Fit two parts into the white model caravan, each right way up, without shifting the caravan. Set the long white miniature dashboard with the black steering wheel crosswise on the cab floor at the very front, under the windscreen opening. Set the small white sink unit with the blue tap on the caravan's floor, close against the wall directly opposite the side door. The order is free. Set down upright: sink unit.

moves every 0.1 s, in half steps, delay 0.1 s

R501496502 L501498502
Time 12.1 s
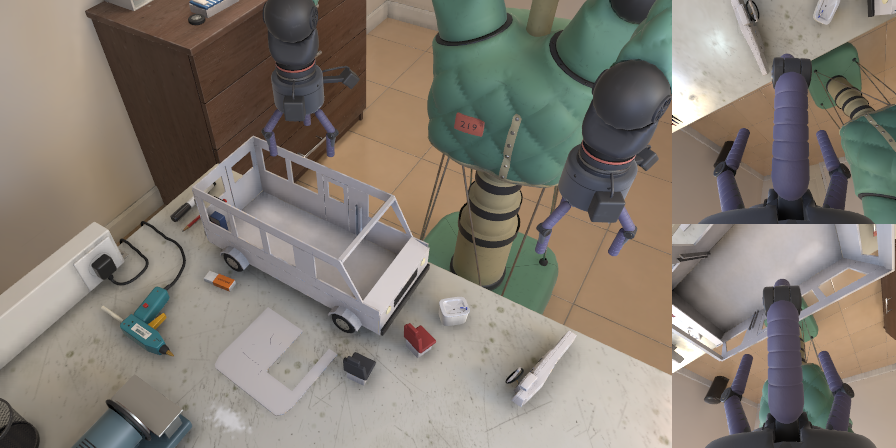C548 R481661441500600500417500555102e506549508 L581657380500600500417500556102e632545431

R499494506 L498500504498504501500
R493488512 L493506505497510499493
R484476526 L486518507494524502500
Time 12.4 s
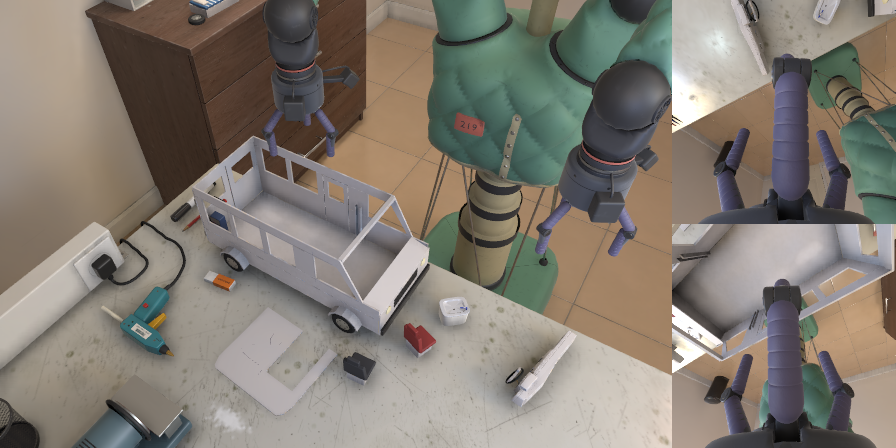C548 R481661441500600500417500555102e506549509 L581657380500600500417500556102e632545431

R473464538 L475532510491538501487
R460456554 L463546513488552503500
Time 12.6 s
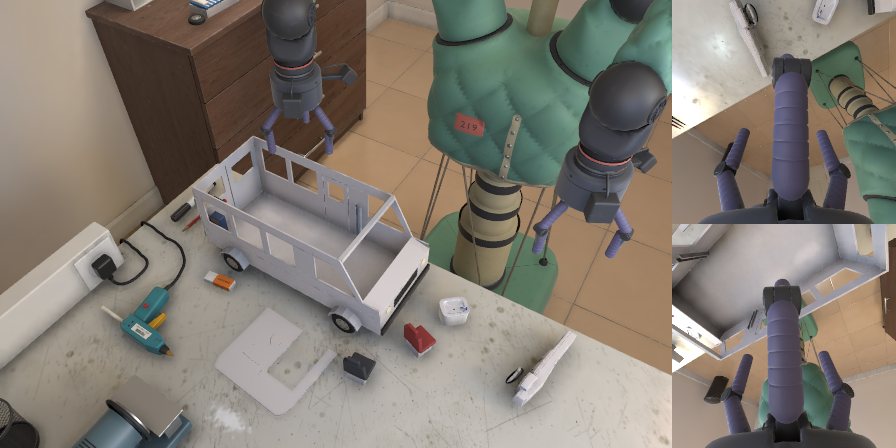C548 R480660443500600500417500555102e506548510 L580659380500600499420501560099e631545430

R446456571 L455558516486564505493
R437464584 L449564518486570507500
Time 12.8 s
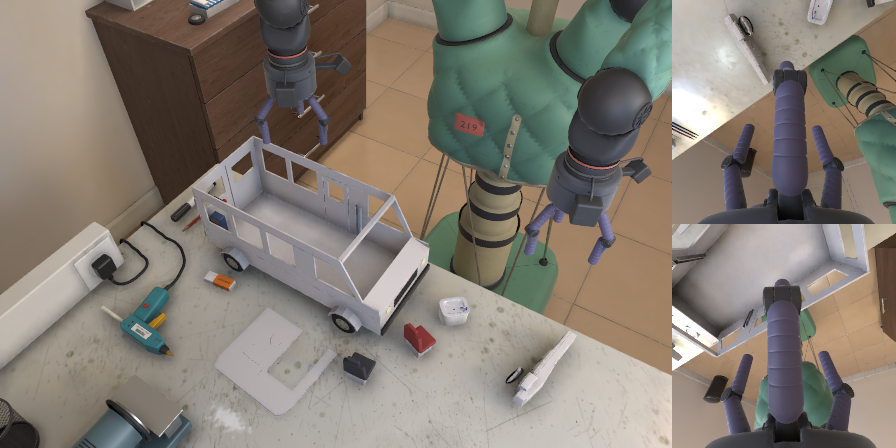C548 R477657447500600500417500555102e506546514 L578662381499600496429502570089e629546429

R431474593 L448566519485574510493
R428484597 L446566517485576513500
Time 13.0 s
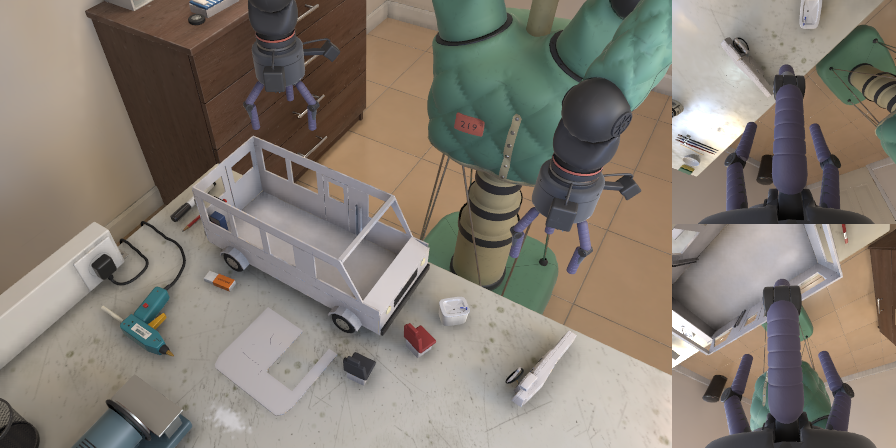C548 R472653453500600500417500555102e506544519 L574668382496600493444504583082e626548428

R425490600 L448568519486576512494
R432494595 L448566519487574513500
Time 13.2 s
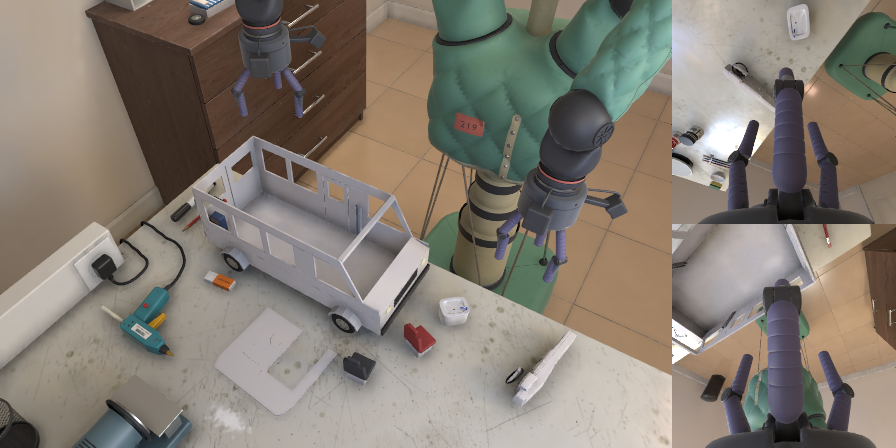C548 R466652461500600500417500555102e505543524 L569674383491599490463506593076e624550426

R438496586 L449566518489574515494
R451498567 L454568517491572516500
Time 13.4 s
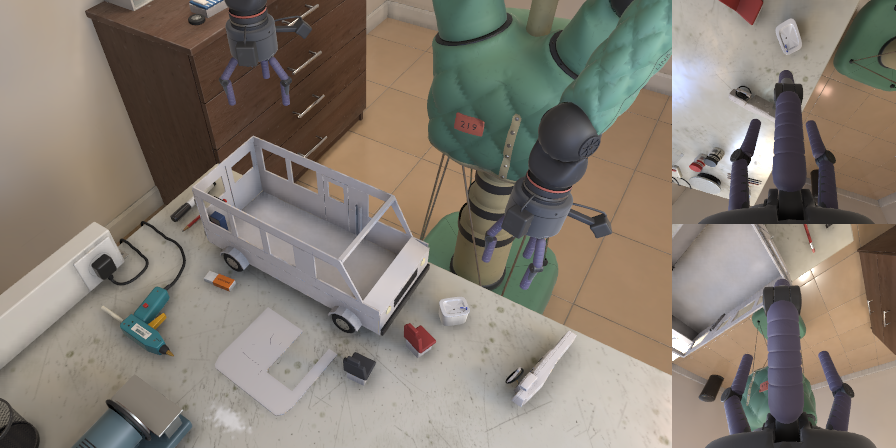C548 R460652469500600500417500555102e505543528 L564680385486598489484509598070e621553424

R465496548 L460572515492568517500
R480496528 L467574513495556513500
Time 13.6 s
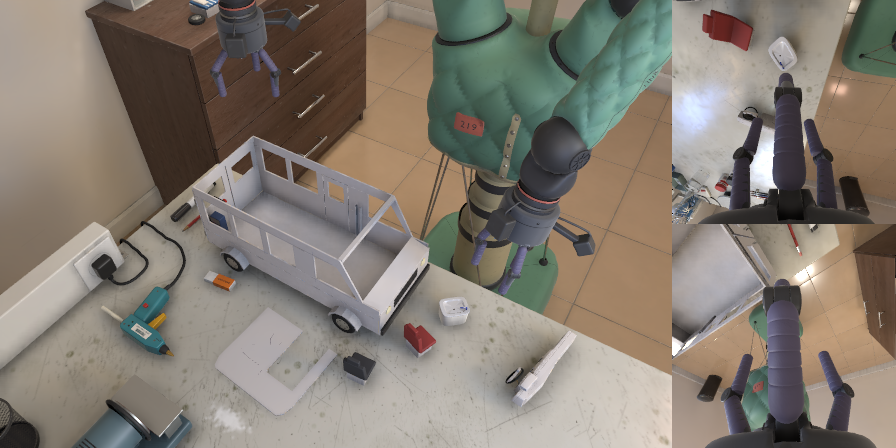C548 R455652475500600500417500555102e504543531 L560685386479597490505511599064e619557421

R491496516 L477574509496544512500
L483564507497530509500
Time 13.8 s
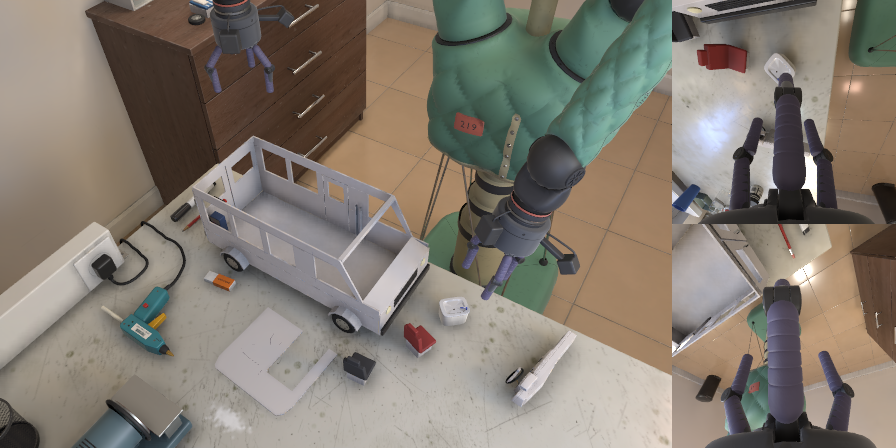C548 R453652478500600500417500555102e503543532 L557692388474596493522513597064e617562417

L489550505499516506497
L493530505
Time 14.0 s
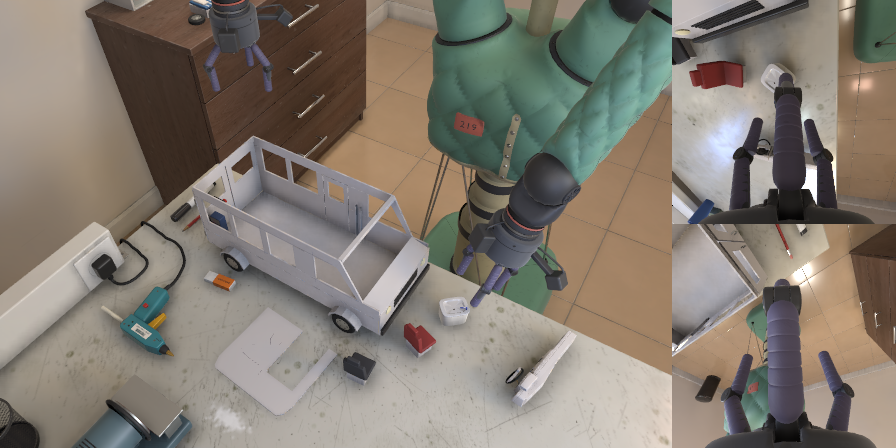C548 R452652479500600500417500555102e503543533 L555698388471596495532514594064e615566414

L498514504498502501500
R503496501
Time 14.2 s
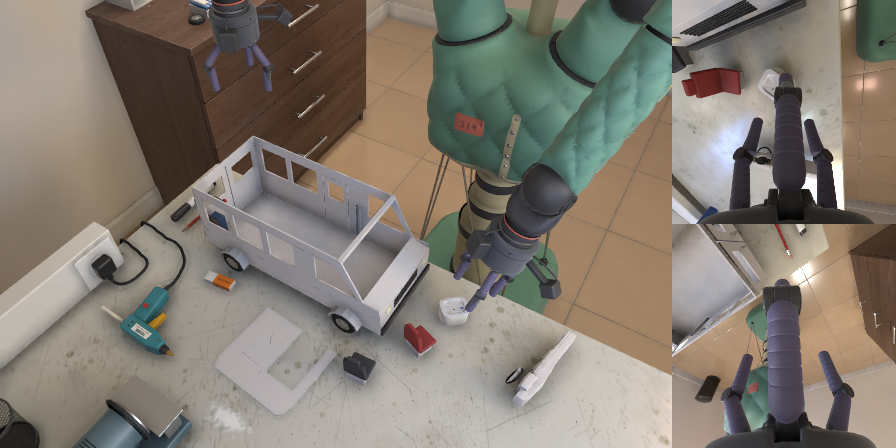C548 R452652479500600500417500555102e503543533 L554701388470595496534515593064e614569413

hold
hold
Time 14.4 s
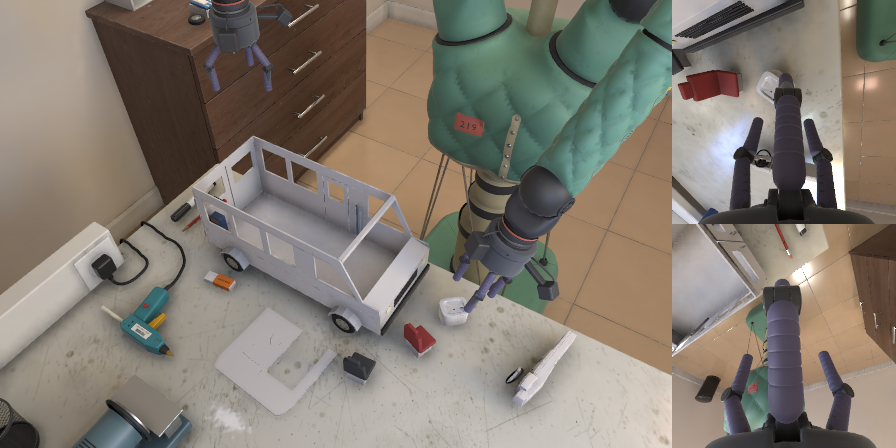C548 R452652479500600500417500555102e503543533 L554702389470595496535515593061e614570412

hold
hold
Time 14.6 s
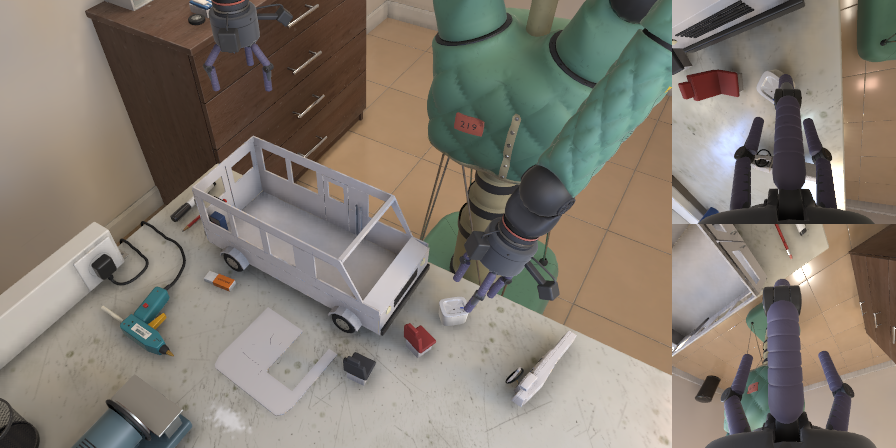C548 R452652479500600500417500555102e503543533 L554702389469595495534516593061e614570412

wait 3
R504494502 L503496501
L504494502
R504494502
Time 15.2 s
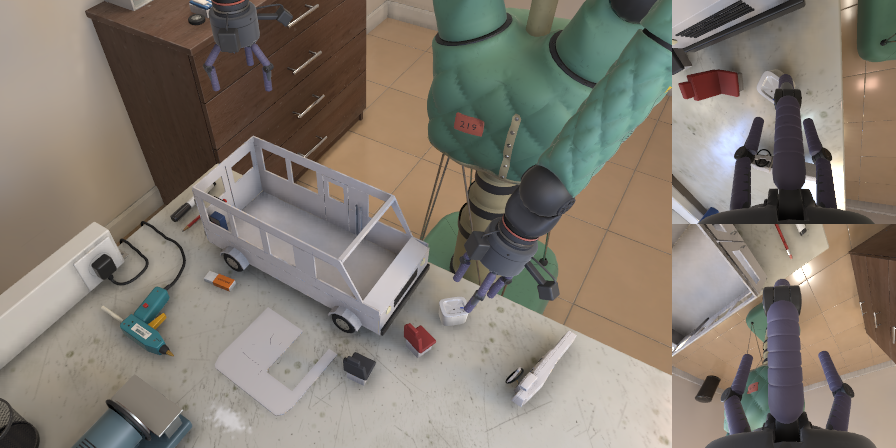C548 R452652479500600500417500555102e503543533 L554702388469595495534516593061e614570412

hold
hold
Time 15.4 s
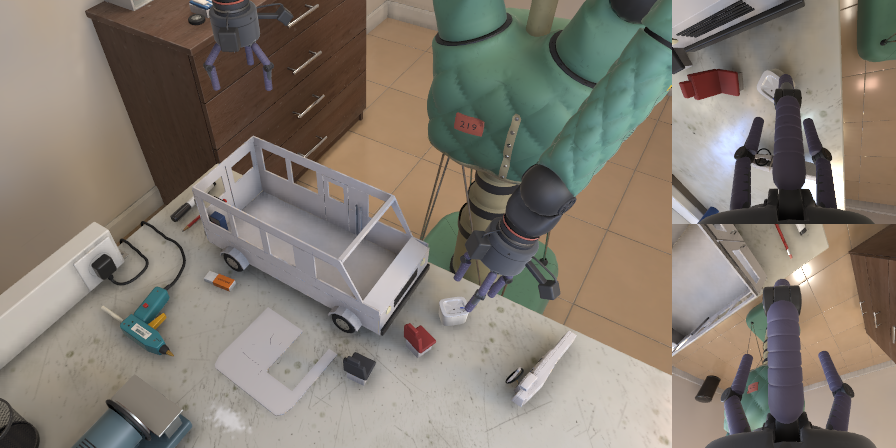C548 R452651479500600500417500555102e504543533 L554702389469595495534516593061e614569413

hold
L500504500
L497512499
L493524500500498500500
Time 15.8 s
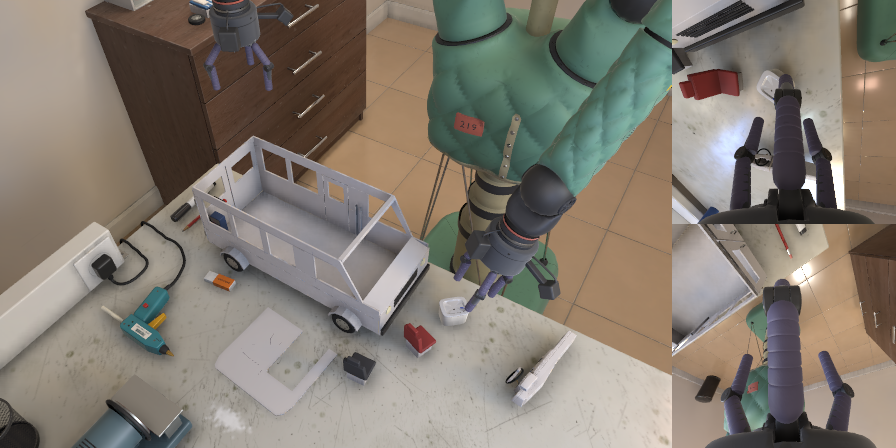C548 R452651479500600500417500555102e504543533 L554702389469595495534516593061e614569413

L489534498
L487542499
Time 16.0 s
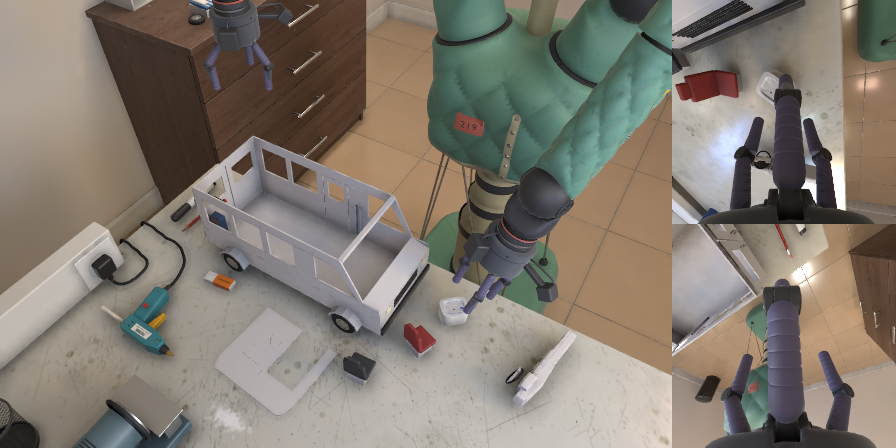C548 R452651479500600500417500555102e504543533 L554704388469595495534516593061e613571412

L486544497500498500500
L488540501
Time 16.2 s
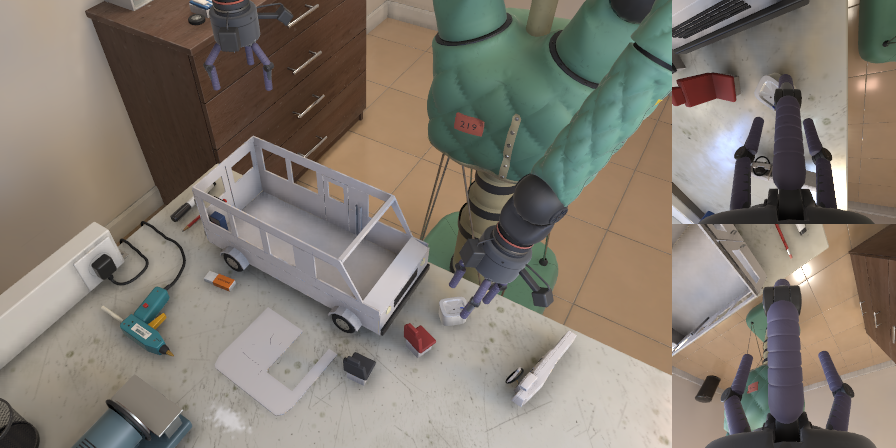C548 R452651479500600500417500555102e504543533 L552707388470595495534515593061e612574411

L490530500
L496518501
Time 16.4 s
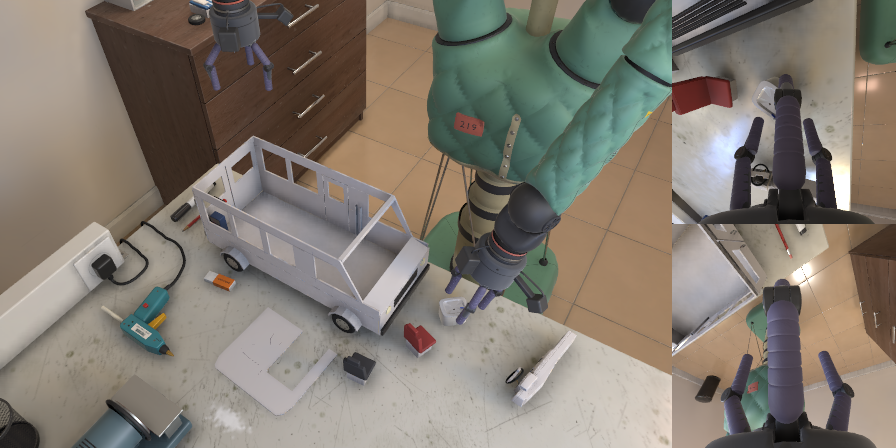C548 R452651479500600500417500555102e504543533 L551711388470595495533515593061e610578410

hold
hold
